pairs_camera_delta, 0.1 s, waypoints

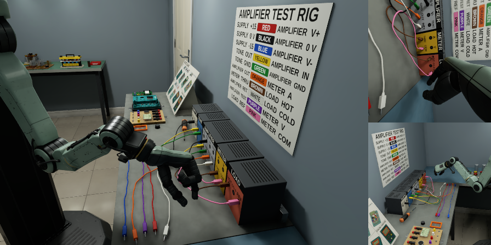R 12 206 623, 40 90 -16, 82 -28 50, 7, tips 19 38 149, 21 75 150, 8 53 89, -14 48 79. Base. Camera 576, 1 -90 -44

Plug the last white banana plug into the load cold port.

position x=-16 y=+7 z=+0 rotation rx=+0.9 ry=+8.3 rz=+3.5 grip=-1 thumb thumb_x=+0 thumb_y=+0 thumb_z=+0 index index_x=+0 index_y=+1 index_z=+0 middle middle_x=+0 middle_y=+0 middle_z=+0 ring ring_x=+0 ring_y=+0 ring_z=+0 | base forward=+0 left=+0 turn_left=+0.0
